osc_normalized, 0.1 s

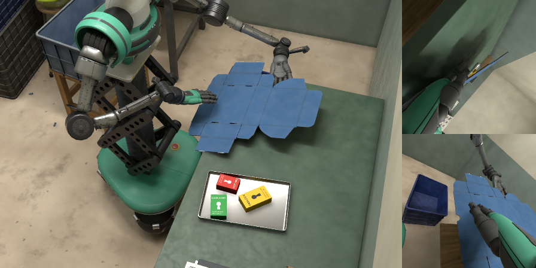R 301 -81 858, 9 4 -99, 51 86 8, 30, tips 55 104 74, 27 145 95, 4 153 102, -18 145 97, -40 124 84. L 584 156 964, 2 -75 66, -29 63 72, 30, tips 55 -104 75, 27 -144 97, 4 -154 102, -18 -145 98, -40 -123 85. Base. Camera 920 -1360 2409, -27 58 -77, 92 39 -3

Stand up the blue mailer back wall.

[0.084, 0.110, -0.015, 0.082, -0.051, -0.186, 0.37, 0.000, 0.000, 0.000, 0.000, 0.000, 0.000, 0.000, 0.000, 0.000, 0.000, 0.000, 0.000, 0.001, -0.010, 0.006, 0.000, 0.000, 0.000, 0.000, 0.000, 0.000, 0.38, -0.012, -0.006, -0.001, 0.000, 0.000, 0.000, 0.000, 0.000, 0.000, 0.000, 0.000, 0.000, 0.000, 0.000, 0.000, 0.000, 0.000, 0.000]
